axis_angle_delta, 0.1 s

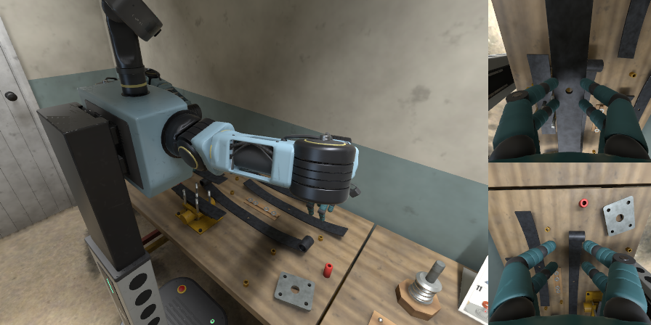R 362 -432 208, 0 0 -100, -100 0 0, 38, tips 19 -27 131, 19 27 131, -19 27 131, -19 -27 131. L 285 93 187, 0 1 -100, 100 1 0, 30, tips 19 22 131, 19 -24 131, -19 -24 131, -19 23 131. Base. Camera -244 -630 740, 65 56 -52, 66 -75 2

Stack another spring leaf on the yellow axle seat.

right position: 0.0 0.0 0.0; rotation: 0.81 -0.58 -0.01 0.1; gripper: 3.8; thumb: 0.0 0.0 0.0; index: 0.0 0.0 0.0; middle: 0.0 0.0 0.0; ring: 0.0 0.0 0.0
left position: -3.3 -5.1 0.0; rotation: -0.76 0.42 -0.49 0.7; gripper: 1.5; thumb: 0.0 -2.9 -1.4; index: 0.0 4.2 -2.4; middle: 0.0 4.1 -2.3; ring: 0.0 -4.2 -2.4
base: 0.0 0.0 0.0
